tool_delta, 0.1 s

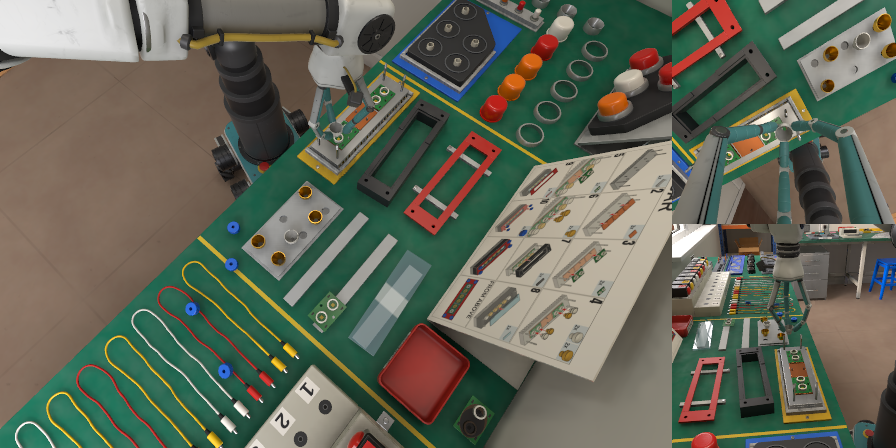R -5 591 427, -1 100 -1, -99 -1 17, 24, tips 0 -18 200, 16 9 199, -16 10 199. Base. Camera 1483, -1 93 36, 100 1 0

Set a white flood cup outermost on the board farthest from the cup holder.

R437468499501499500485t500503499i497497499m503499499 B500500500
